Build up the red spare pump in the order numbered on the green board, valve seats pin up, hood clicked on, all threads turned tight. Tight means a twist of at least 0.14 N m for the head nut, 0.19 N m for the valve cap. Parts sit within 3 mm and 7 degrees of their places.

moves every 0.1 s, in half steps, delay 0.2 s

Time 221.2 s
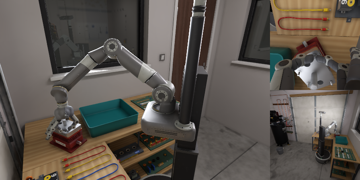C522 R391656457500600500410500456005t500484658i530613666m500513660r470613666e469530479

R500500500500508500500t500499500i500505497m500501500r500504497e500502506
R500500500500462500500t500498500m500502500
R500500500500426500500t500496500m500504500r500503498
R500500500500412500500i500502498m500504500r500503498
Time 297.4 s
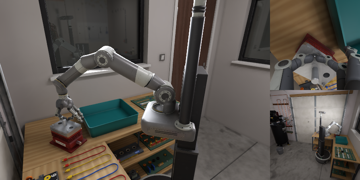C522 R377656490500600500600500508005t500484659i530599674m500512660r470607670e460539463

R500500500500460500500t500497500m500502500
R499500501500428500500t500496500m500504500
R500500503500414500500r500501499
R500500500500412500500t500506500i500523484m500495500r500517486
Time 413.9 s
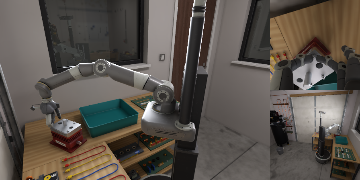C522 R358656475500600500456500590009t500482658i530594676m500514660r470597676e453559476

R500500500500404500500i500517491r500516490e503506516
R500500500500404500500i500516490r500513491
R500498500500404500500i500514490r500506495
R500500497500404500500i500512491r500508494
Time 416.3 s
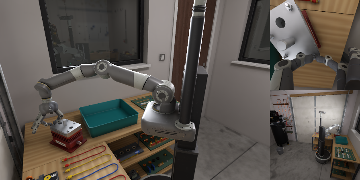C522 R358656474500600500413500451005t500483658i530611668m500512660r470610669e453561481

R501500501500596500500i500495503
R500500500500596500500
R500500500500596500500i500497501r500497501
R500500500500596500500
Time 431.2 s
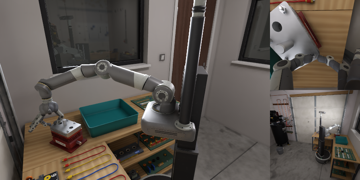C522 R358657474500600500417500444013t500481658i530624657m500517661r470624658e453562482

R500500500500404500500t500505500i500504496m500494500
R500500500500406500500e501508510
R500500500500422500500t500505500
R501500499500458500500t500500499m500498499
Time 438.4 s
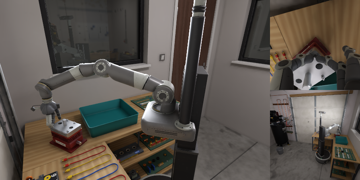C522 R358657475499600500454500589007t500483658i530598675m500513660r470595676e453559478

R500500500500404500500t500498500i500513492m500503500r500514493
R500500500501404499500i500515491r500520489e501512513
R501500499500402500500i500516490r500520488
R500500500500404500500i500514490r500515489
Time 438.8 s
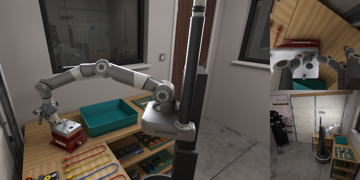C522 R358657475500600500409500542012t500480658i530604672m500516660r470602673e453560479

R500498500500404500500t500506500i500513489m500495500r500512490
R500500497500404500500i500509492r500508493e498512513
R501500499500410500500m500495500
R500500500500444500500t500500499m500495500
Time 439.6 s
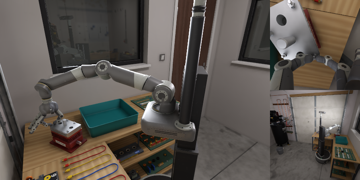C522 R358657474500600500422500438006t500483659i530625657m500512661r470625657e453563484

Rt500525483i500492506m500465471r500492507
Ri500492506r500492506
R500500500i500492505r500493505
R500500500500508500500i500492505m500464470r500495503
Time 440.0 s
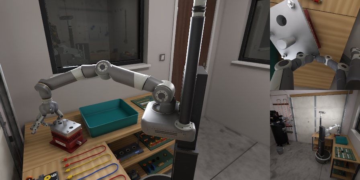C522 R358657474500600500421500438005t500484659i530615665m500512661r470615665e453563483

R500502500500546500500i500492505e497488479
R500502500500586500500i500492505r500501499e494476454
R500502500500602500500i500492504e495476446
R500502500500604500500e493482444
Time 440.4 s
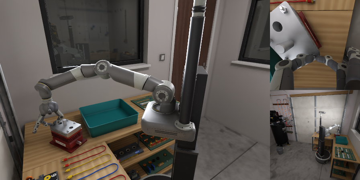C522 R358657475500600500409500459005t500484659i530605672m500513661r470604673e453562481

R499500501500602500500
R499500501501600501500i500496501
R499500501503600500500
R500500500501602499500
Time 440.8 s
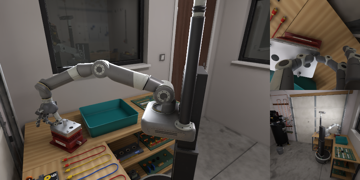C522 R358657475500600499407501537005t500484659i530598675m500512661r470603674e452558471

R500500500500602500500
R500500500501602501500
R500500500501580501500
R500502500500538500500
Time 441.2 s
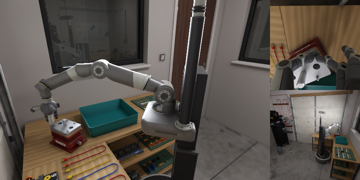C522 R358657475500600500460500592005t500484659i530594676m500513661r470602674e452557467

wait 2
Rt500519486m500470477r500504497
Rt500507496m500488494r500502499
Rt500499500m500501500r500501500
Rt500498500m500502500
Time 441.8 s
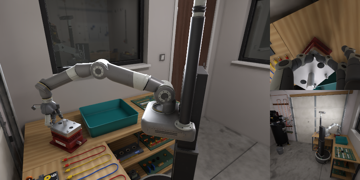C522 R358656475500600500485500599006t500484660i530594676m500513662r470602674e451557465

Rt500496500m500504500
Rt500495500m500505500r500499500
Rt500497499i500514493m500504499r500511493
Rt500499499i500520489m500502499r500517488
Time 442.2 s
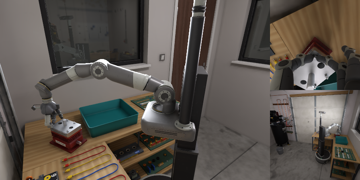C522 R358657475500600500485500599009t500482660i530594676m500515661r470602674e451557465

R500498500500494500500t500501498m500500499r500517488
R500498500500462500500t500501499i500514490r500510492
R499500501500426500500t500501499i500511492r500509493
R499500501500410500500i500509493r500505496
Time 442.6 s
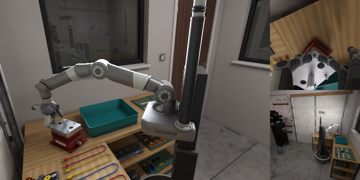C522 R358657475500600500484500599015t500479659i530611667m500518661r470615665e451557465

R500500500500408500500i500506495r500504496
R500500500500408500500
R501500499500408500500t500504500i500502498m500495500r500502498
R501500499500410500500t500505500
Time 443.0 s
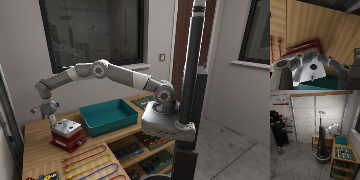C522 R358657475500600500428500569014t500480658i530623659m500518660r470623659e452558468

R500500500500416500500m500495500
R500500500500448500500t500499500m500494500
R499500501500484500500m500494500
Rt500500499m500499499
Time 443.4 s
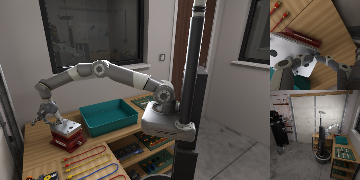C522 R358657475500600500400500507007t500483658i530624657m500513660r470625657e452558471

Rt500510495i500497503m500487491r500496503
Rt500518489i500495505m500475480r500493506
Rt500523484i500493506m500466471r500493506
R500500500t500523484i500492506r500492506
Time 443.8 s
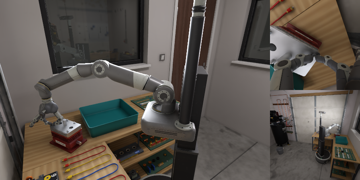C522 R358657475500600500400500500005t500483658i530623658m500512661r470622659e452558471

Rt500524483i500492506m500464470r500492506
R500500500500506500500i500492506r500492506
R500500500500542500500i500492505r500492505
R500500500500580500500i500492505r500492505
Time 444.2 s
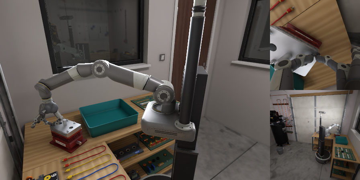C522 R358657475500600500400500500005t500484658i530615664m500512661r470614665e452558471

R500502500500598500500i500492505r500492505
R500502500500594500500i500492505m500463469r500492505
R501502501500558500500i500492505r500493504
R500502500500520500500
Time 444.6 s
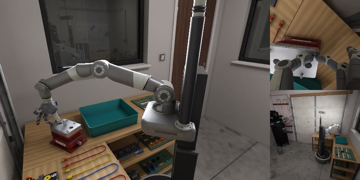C522 R358657475500600500412500548006t500483659i530606671m500513662r470605671e452558469

hold
R500502500
Rt500519487m500470478r500499500
Rt500507496m500488494
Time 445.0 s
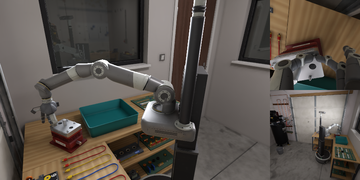C522 R358657475500600500428500569006t500483659i530598676m500512661r470598675e451558468

Rt500499500i500501500m500501500r500501500
Rt500498500m500502500
Rt500496500m500504500
Rt500495500m500505500
Rt500497499i500509494m500506499r500512493
Rt500499499i500518487m500503499r500518488
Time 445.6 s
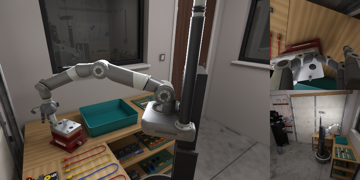C522 R358657475500600500428500569010t500481659i530599675m500515661r470599675e451558468

Ri500518488r500517488
Rt500501499i500515489r500514489
R503494503i500510492r500510492
R515470511500504500500i500505495
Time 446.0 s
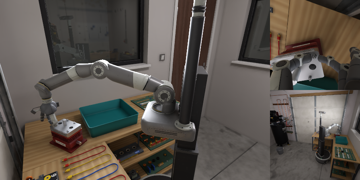C522 R358657475500600500428500569016t500479658i530617664m500518661r470616664e451558468

R531444520500506500500t500498500m500502500r500503497
R555438534500510500500i500503497
R574448547500514500500i500503497r500501499
R584466556500518500500i500503497
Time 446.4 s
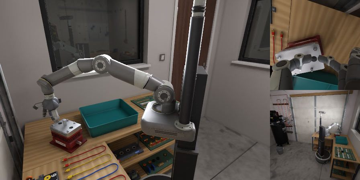C522 R362649478500600500430500571017t500479658i530619662m500519661r470623658e455550469

R589484558499518499500i500503497
R591500558499518499500i500503497e552442529
R590510559501518499500i500504496e549450528
R590512559500518497500e545458524
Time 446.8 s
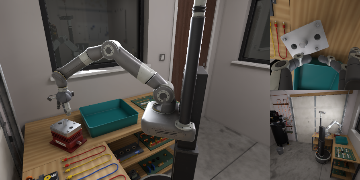C522 R381643491499600500440500580019t500477658i530616664m500520661r470625657e467531474

R590512559499518499500i500506495
R590512559499518499500
R591512558501518499500
R591512558501518499500i500505496
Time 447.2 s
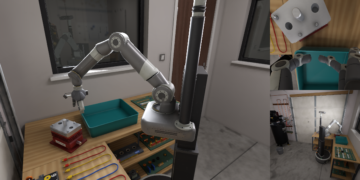C522 R402646504499600500452500588019t500477658i530616664m500520661r470625657e478520479

R590512559499518499500i500505496
R591514561499518499500i500505496
R591514561501518499500i500504496
R590512559501518499500i500503497
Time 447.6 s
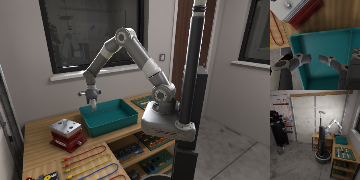C522 R422648517499600500465500594019t500477658i530621660m500520661r470625657e487514484

R589510558500518500500
R590512559500518500500
R590514559499520499500
R590514559499518499500
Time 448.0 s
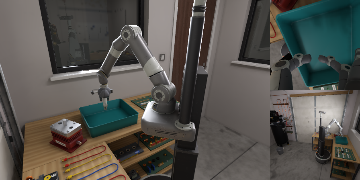C522 R442651531499600500479500598019t500477658i530624657m500520661r470625657e495511488

R590512559501518499500
R591512558501518499500
R590512559500518500500
R590512559500518500500
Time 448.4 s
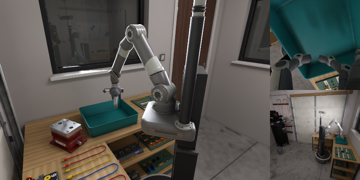C522 R463654544500600500493500600019t500477658i530624657m500520661r470625657e502509494

R590512559501518499500
R591512558501518499500
R591512558500518500500
R590512559500518500500
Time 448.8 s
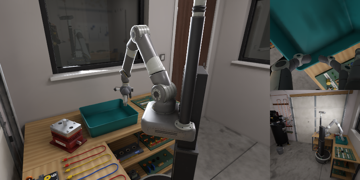C522 R483657558500600500507500600019t500477658i530624657m500520661r470625657e509510501

R590514559500518500500
R589514558501518499500e537518542
R590512559501520499500e539518541
R591512558500520500500
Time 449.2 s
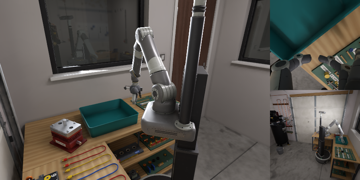C522 R503660571499600500522501598019t500477658i530624657m500520661r470625657e516513510

R590514559500518500500
R590514559501518499500
R590514559501518499500
R591512558501518499500
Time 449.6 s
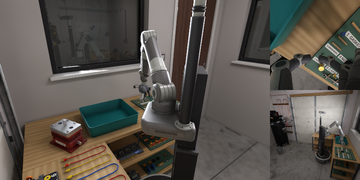C522 R526663586500600500537500593019t500477658i530624657m500520661r470625657e526519522

R591512558501518499500
R590514559501518501500
R590514559501518501500
R591514558501518499500
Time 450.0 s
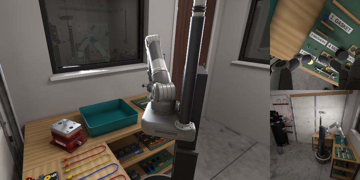C522 R544666598500600499548500587019t500477658i530624657m500520661r470625657e532525529

R589514558501518499500
R589514558501518499500
R590512559501518499500
R583512555503516500500
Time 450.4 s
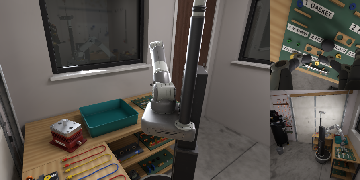C522 R564669611500600499560501580019t500477658i530624657m500520661r470625657e541536538

R574510547503514500500
R557508537501512499500
R540506526501508499500
R519504512
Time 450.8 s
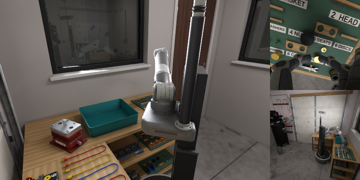C522 R581672623500600499570501572019t500477658i530625657m500520661r470625657e550549545

R507500502
hold
hold
R509524513
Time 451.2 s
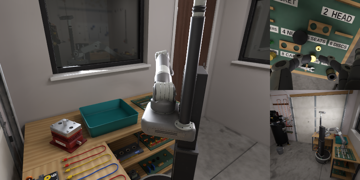C522 R585673625500600500571500570019t500477658i530625657m500520661r470625657e553553547

R518546524500502500500
R515556516
R504552504
R499538499
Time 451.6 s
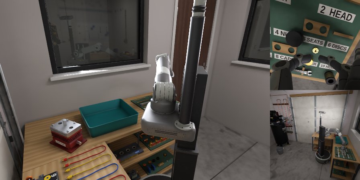C522 R588679629500600499572500569019t500477658i530625657m500520661r470625657e555560549

R500524500
hold
R500502497
R499500499
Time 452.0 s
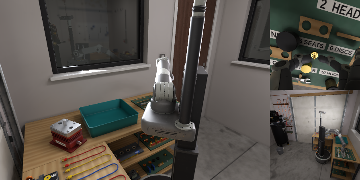C522 R588687629500600500572500570019t500477658i530625657m500520661r470625657e556566550

Rt500504500m500495499
R500500500t500505500m500494499
hold
Rt500504500m500495500
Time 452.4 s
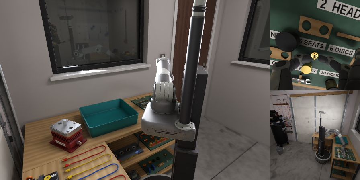C522 R588687629500600500572500569016t500479658i530625657m500518660r470625657e556567550

Rt500503500m500495500
Rt500503500m500495500
Rt500504500m500495500
Rt500500499m500499499
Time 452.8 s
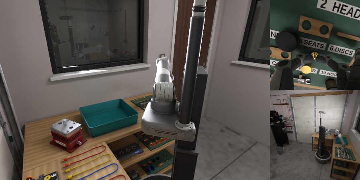C522 R588687629500600500572500569005t500483658i530625657m500512660r470625657e556566550

Rt500501498i500497502m500497497r500497502
Rt500503497i500493506m500494496r500493506
Ri500493506m500493496r500493506
Rt500504498i500492506r500492506
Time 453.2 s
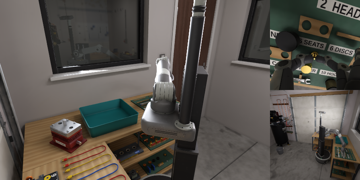C522 R588687629500600500572500569004t500484658i530623658m500511659r470623658e556566550

Ri500492506r500492506
Ri500492506r500492506
Rt500504498i500492505r500492505
R500498500i500492505r500492505
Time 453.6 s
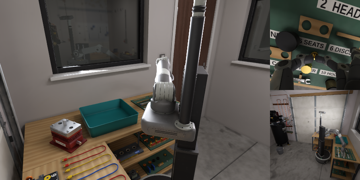C522 R588687629500600500572500569002t500484657i530613666m500510659r470613666e556566550

R500492500i500492505r500492505
R500484500i500492505r500492505
R500476500i500492504r500492504
R495468497
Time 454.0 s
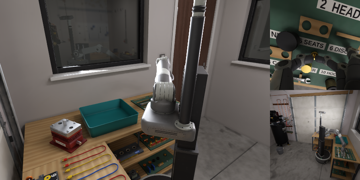C522 R588686629500600500572500569002t500484657i530604672m500510659r470604672e556566550

R471464480
R446464463i500497501r500497501
R425464452
R417466445
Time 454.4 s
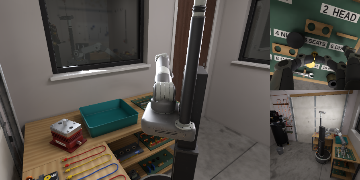C522 R584679626500600500572500569002t500484657i530597675m500510659r470597675e554559549

R413470441
R413474438
R412476439e458442462
R413478441e460446461
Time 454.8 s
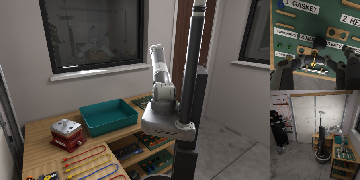C522 R565672613500600501572499569002t500484657i530595676m500510659r470595676e542542542

R413478438
R412478439
R413476438
R415476437
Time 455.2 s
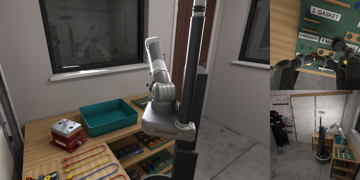C522 R546667599500600501572499569002t500484657i530595676m500510659r470595676e532529532

R415478437
R415478437
R413478438
R415478437
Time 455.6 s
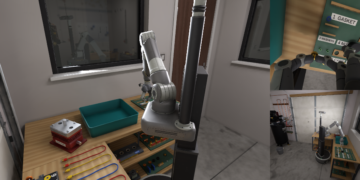C522 R527662585500600501572499569002t500484657i530595676m500510659r470595676e522519521

R417478437
R416480435
R415484434
R415486434
